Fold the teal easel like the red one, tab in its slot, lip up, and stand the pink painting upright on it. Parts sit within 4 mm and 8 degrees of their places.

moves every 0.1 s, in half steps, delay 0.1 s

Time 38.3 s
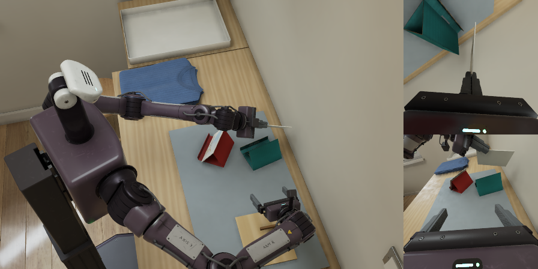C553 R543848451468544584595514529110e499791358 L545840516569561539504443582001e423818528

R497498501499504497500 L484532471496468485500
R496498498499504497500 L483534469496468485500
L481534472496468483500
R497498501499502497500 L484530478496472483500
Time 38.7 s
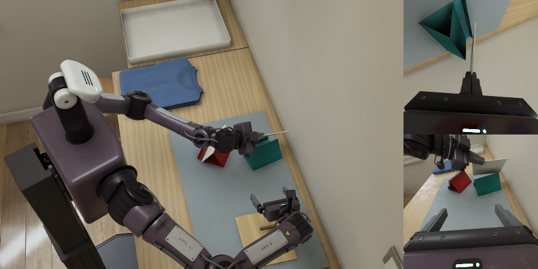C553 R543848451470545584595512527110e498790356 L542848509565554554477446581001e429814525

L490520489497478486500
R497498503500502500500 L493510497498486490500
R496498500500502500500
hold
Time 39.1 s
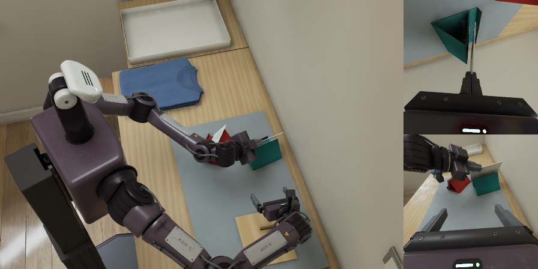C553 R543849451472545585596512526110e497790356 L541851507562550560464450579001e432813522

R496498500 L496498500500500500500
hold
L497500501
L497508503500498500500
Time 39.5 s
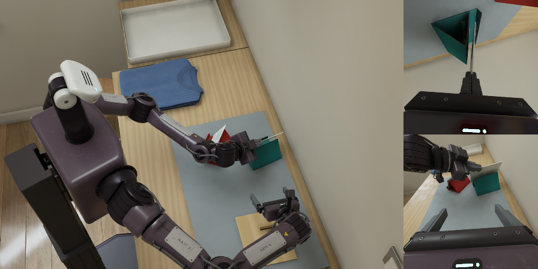C553 R543849451472545585596512526110e497790356 L541851507562550561464450579001e432813522

L493520506
L493528506
L493530506
L494524504
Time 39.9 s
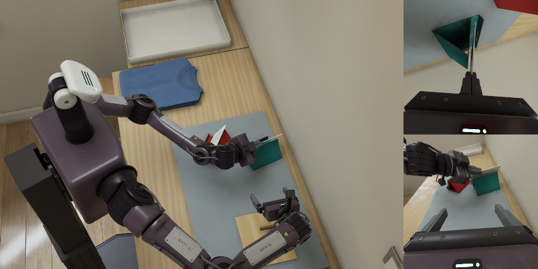C553 R543849451472545585596512526110e497790356 L540857509561550561463450578001e431814520

L497518503
L497514503
L495510502500500500521
hold
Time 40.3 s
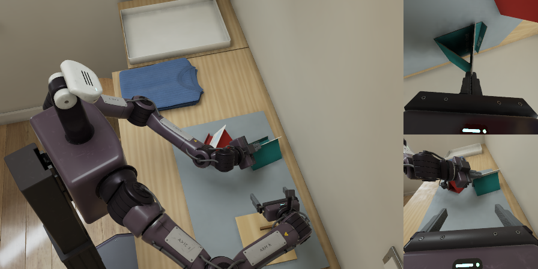C553 R543849451472545585596512526110e497790356 L540861509561550561463450578001e431815520

hold
hold
hold
hold
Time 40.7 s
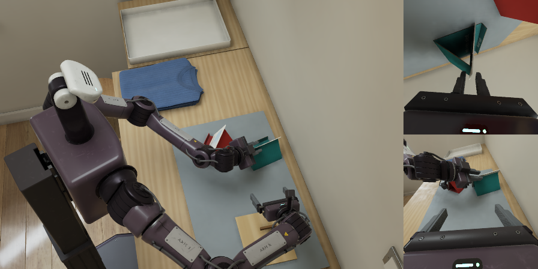C553 R543849451472545585596512526110e497790356 L540861509561550561463450578022e430815520

hold
L493492495
L490484489
L485472478
L479460467
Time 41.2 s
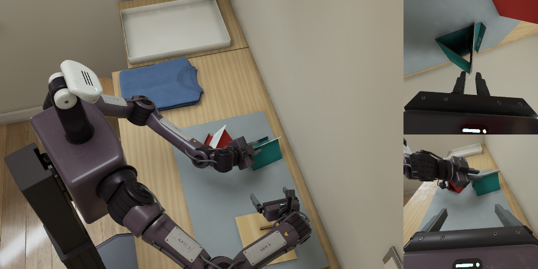C553 R543849451472545585596512526110e497790356 L538858507561550561463450578022e431814520

L474450460
L473446458
L475454461
L480462470
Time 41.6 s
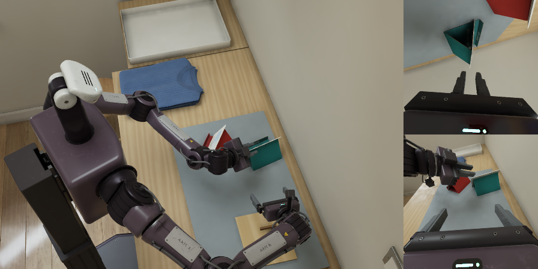C553 R543849451472545585596512526110e497790356 L534848498561550561463450578022e432811522

L487478484
hold
hold
hold
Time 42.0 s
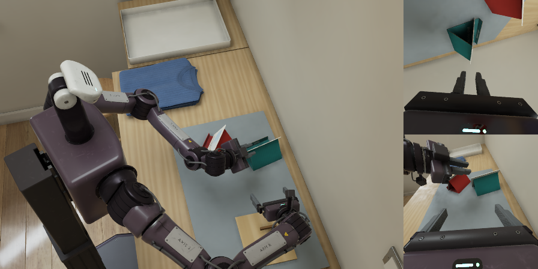C553 R543849451472545585596512526110e497790356 L532845495561550561463450578022e434809522

hold
hold
hold
hold
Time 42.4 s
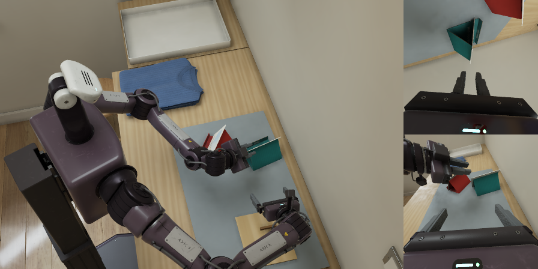C553 R543849451472545585596512526110e497790356 L532845495561550561463450578022e434809522

hold
L497498501
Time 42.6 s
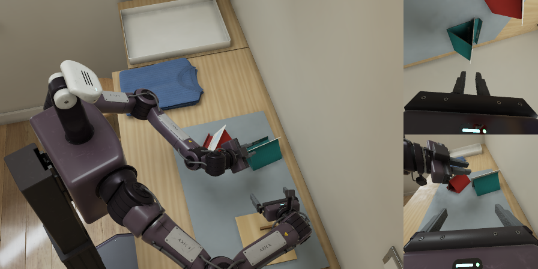C553 R543849451472545585596512526110e497790356 L532845495561550561463450578022e434809522

done
